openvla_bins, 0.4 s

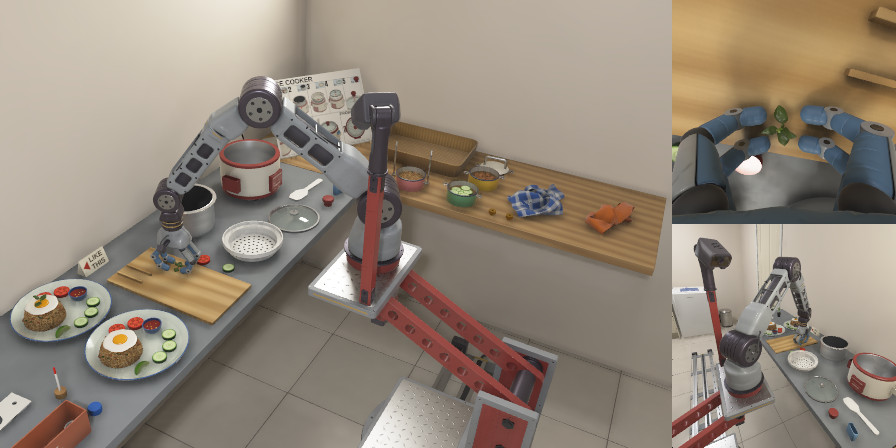R -467 131 1913, -4 84 54, -98 -14 16, 32, tips 18 -24 131, 18 24 130, -18 23 130, -18 -23 130. Base. Camera 1183, 4 -84 -55

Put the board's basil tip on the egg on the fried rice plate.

128 129 128 128 128 128 47 128 132 128 128 125 128 128 124 128 128 132 128 128 128 128
